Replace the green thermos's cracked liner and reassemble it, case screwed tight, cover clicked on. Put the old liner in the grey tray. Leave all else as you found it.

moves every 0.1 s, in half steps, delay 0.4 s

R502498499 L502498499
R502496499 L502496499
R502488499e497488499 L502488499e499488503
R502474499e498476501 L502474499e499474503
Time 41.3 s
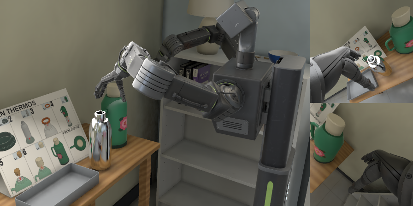C521 R500641698500600500409500541081t513490603i518589604m503590605r489590602l476588586e585590731 L466629607500600500591500460081t513510603i518411604m503410605r489410602l476412586e504585522

R502460499e498460501 L504460498e498460501
R504448498e498450501 L504448498e498450501
R504436498e499442498 L504436498e499442503
R502432499e499442498 L502432499e499440503
R502436499e499442498 L502436499e499442503
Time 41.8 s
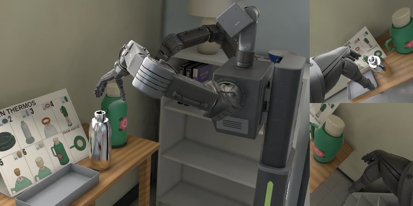C521 R500639698500600500409500541081t513490603i518589604m503590605r489590602l476588586e585588731 L466628607500600500591500460081t513510603i518411604m503410605r489410602l476412586e504583522

R502442499e497444499 L502442499e499444503
R502444499e497446499 L502444499e499444503
R502444499e498446501 L502444499e499446503
R502444499e498446501 L503442501e499446503
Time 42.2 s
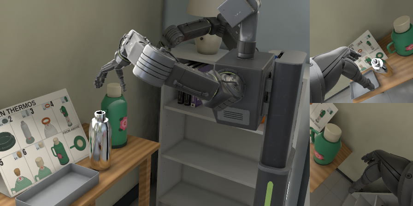C521 R501629698500600500409500541081t513490603i518589604m503590605r489590602l476588586e585579731 L466618606500600500591500460081t513510603i518411604m503410605r489410602l476412586e504574522

R503444501e500446500 L503444501e499446503
R503446501e498448501 L502448499e499448503
R502444499e498448501 L502446499e498446501
R502444499e497446499 L502442499e498446501
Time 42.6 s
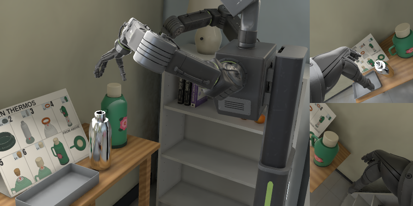C521 R500619698500600500409500540081t513490603i518589604m503590605r489590602l476588586e585569731 L466608606500600500591500459081t513510603i518411604m503410605r489410602l476412586e505564522

R502446499e497446499 L504444498e499446503
R504448498e497448499 L504448498e499448503
R504448498e497448499 L504450498e499448503
R502448499e497448499 L502448499e499448503
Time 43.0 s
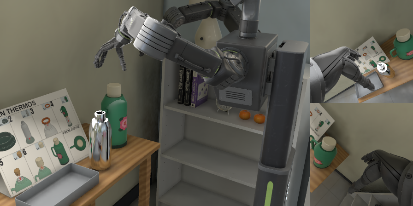C521 R500610698500600500409500540081t513490603i518589604m503590605r489590602l476588586e585560731 L466599607500600500591500459081t513510603i518411604m503410605r489410602l476412586e504555522

R502452499e498450501 L502452499e498450501
R502462499e496454502 L502462499e496452502
R502476499 L502476499
R502488499
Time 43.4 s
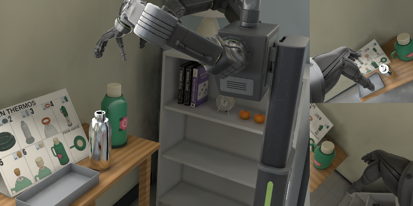C521 R501601698500600500409500541081t513490603i518589604m503590605r489590602l476588586e585551731 L466590606500600500591500460081t513510603i518411604m503410605r489410602l476412586e505546522

hold
hold
hold
B506502500
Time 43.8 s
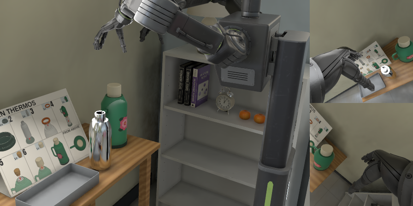C521 R500595698500600500409500541081t513490603i518589604m503590605r489590602l476588586e585544731 L466584607500600500591500459081t513510603i518411604m503410605r489410602l476412586e504539522

B516506501
B527511501
B536515501
L488504498 B543518502
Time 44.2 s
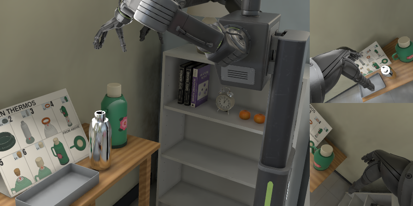C521 R500594698500600500409500541081t513490603i518589604m503590605r489590602l476588586e585543731 L466583607500600500591500459081t513510603i518411604m503410605r489410602l476412586e504538522

B548519502
B549520502
B548519502
B544518502
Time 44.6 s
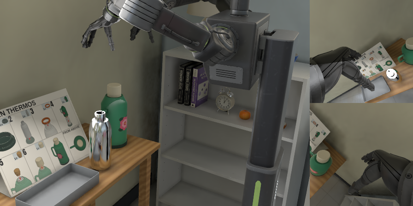C521 R487594698500600500408500540081t513490603i518589604m503590605r489590602l476588586e573543731 L453583607500600500592500460081t513510603i518411604m503410605r489410602l476412586e493538523

B538515502
B529512501
B518507501
B507503500
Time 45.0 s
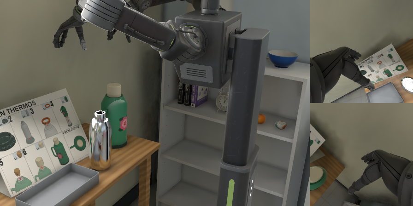C521 R462594698500600500408500540081t513490603i518589604m503590605r489590602l476588586e550543732 L429583606500600500592500460081t513510603i518411604m503410605r489410602l476412586e471538522

hold
hold
hold
hold
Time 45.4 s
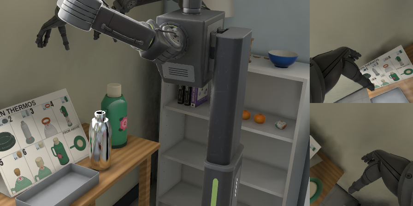C521 R450594698501600500408500539081t513490603i518589604m503590605r489590602l476588586e535543732 L416583606501600500592500461081t513510603i518411604m503410605r489410602l476412586e457538522

R494502500
hold
hold
hold
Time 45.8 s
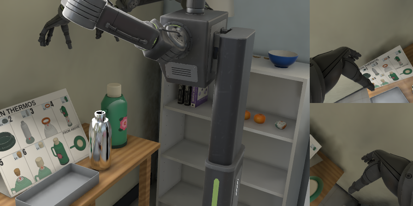C521 R452594698500600500408500539081t513490603i518589604m503590605r489590602l476588586e535543732 L418582606500600500592500461081t513510603i518411604m503410605r489410602l476412586e457538522

hold
hold
hold
E501502
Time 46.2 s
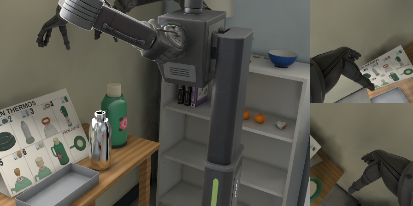C521 R451594698500600500408500539081t513490603i518589604m503590605r489590602l476588586e535543732 L417583606500600500592500461081t513510603i518411604m503410605r489410602l476412586e457538522

E512516
E527537
E537551
E534546
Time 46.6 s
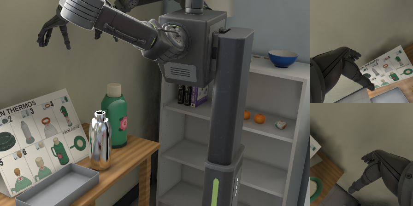C521 R451594698500600500408500539081t513490603i518589604m503590605r489590602l476588586e535543732 L417583606500600500592500461081t513510603i518411604m503410605r489410602l476412586e457538522

hold
hold
hold
hold
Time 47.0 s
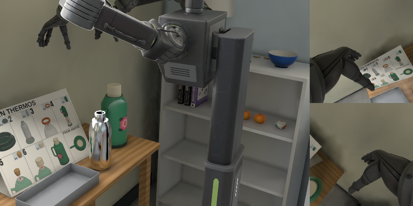C521 R451594698500600500408500539081t513490603i518589604m503590605r489590602l476588586e535543732 L418583606500600500592500461081t513510603i518411604m503410605r489410602l476412586e457538522

hold
hold
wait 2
Li501500500r500507501l500501501
Lm501500500r500532497l501517506
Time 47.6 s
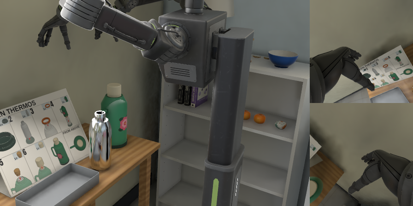C521 R451594698500600500408500539081t513490603i518589604m503590605r489590602l476588586e535543732 L417583606500600500592500461081t513510603i518411604m503410605r489410602l476412586e457538522

Li502500500m502500500r501553476l505544499
Lr502545460l506552476
Lr501521460l504533460
Lr501503477
Ll500500487
Ll500499496
